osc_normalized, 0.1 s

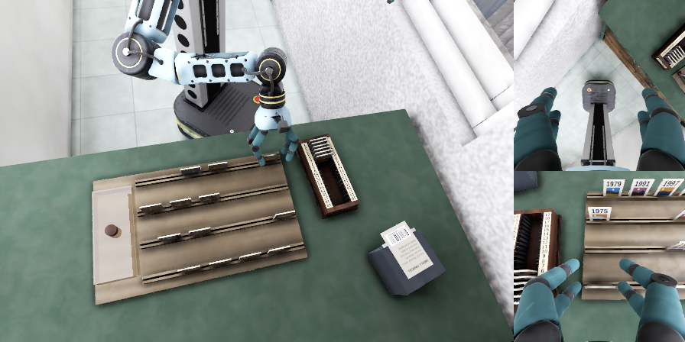R 466 -433 87, 41 -40 -82, -70 -71 0, 53, tips 19 -35 131, 19 35 131, -19 35 131, -19 -35 131. L 494 -4 335, 0 0 -100, 0 -100 0, 112, tips 19 66 131, 19 -66 131, -19 -66 131, -19 66 131. Base. Camera 556 -771 759, -14 38 -92, 84 54 10

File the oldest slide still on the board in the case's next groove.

[0.000, 0.000, 0.000, 0.000, 0.000, 0.000, 0.03, 0.000, 0.000, 0.000, 0.000, 0.000, 0.000, 0.000, 0.000, 0.000, 0.000, 0.000, 0.000, 0.000, 0.000, 0.000, 0.000, 0.000, 0.000, -1.00, 0.000, 0.000, 0.000, 0.000, 0.000, 0.000, 0.000, 0.000, 0.000, 0.000, 0.000, 0.000, 0.000, 0.000, 0.000]
